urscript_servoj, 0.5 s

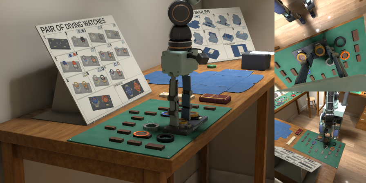R joints 3 34 14 115 -14 32 -147, 463 68 45, 0 0 -100, 21 98 0, 51. Torso joints 434. Base. Camera 89 1231 399, 39 -89 -23, -92 -39 -2
servoj([0.0480, 0.6008, 0.2424, 2.0085, -0.2500, 0.5625, -2.5623])
rq_move(161)
set_torso([0.434])
set_base([0.000, 0.000, 0.0000])

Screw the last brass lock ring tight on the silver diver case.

servoj([0.0575, 0.6039, 0.2476, 2.0030, -0.2408, 0.5689, -2.5682])
rq_move(192)
